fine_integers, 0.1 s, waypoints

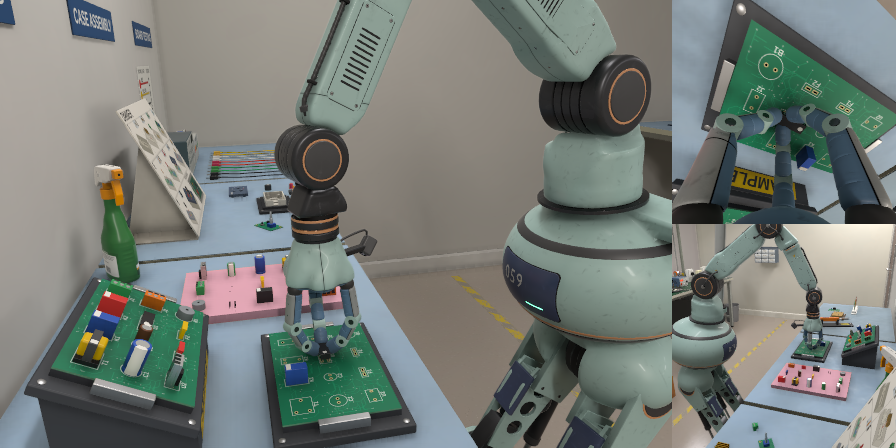R 446 89 36, -1 3 -100, 9 100 3, 9, tips 0 -11 145, 11 5 146, -12 6 145. Base. Camera 587 687 400, -25 -92 -31, -96 27 -3
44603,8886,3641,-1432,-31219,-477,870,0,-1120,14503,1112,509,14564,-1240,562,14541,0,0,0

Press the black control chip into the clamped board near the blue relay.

44517,8884,3488,-1452,-31244,-421,0,0,-93,13925,-490,-358,13565,326,-201,13590,18,48,-6
